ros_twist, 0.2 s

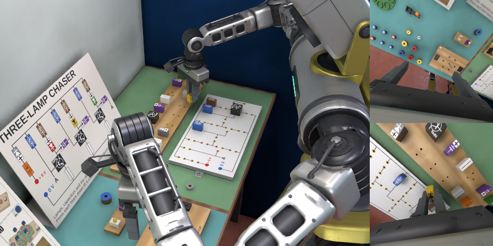R 362 -422 846, 0 0 -100, 69 -73 0, 15. L 408 206 1006, 0 0 -100, 0 -100 0, 110. Base. Camera 256 757 1704, 8 -77 -64, -99 -12 1

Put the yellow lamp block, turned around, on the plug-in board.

right_twist: {linear: {x: -0.077, y: 0.057, z: 0.001}, angular: {x: 0.00, y: -0.02, z: 1.99}}
right_gripper: {position: 0.000}
left_twist: {linear: {x: 0.000, y: 0.000, z: 0.000}, angular: {x: 0.00, y: 0.00, z: 0.00}}
left_gripper: {position: 0.110}
cmd_vel: {linear: {x: 0.000, y: 0.000}, angular: {z: 0.00}}
